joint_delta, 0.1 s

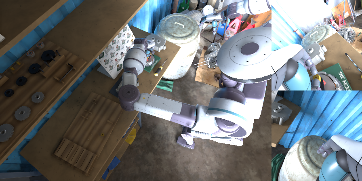R joints 62 140 -78 133 66 -11 48, 299 -653 152, 0 0 -100, 94 -35 0, 119, tips 21 -14 152, 30 130 154, 6 130 155. L joints 116 13 -98 90 102 -46 -22, 653 -248 98, 1 0 -100, 5 100 0, 3, tips 24 -41 133, 26 -75 136, 9 -54 86. Torso joints 445. Base. Camera 324 556 1185, 23 -37 -90, -89 -44 -5

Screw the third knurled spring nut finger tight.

R505494496499495494501500t500500500 L454471552421605385240497t501497499i501504499m500500501 T503
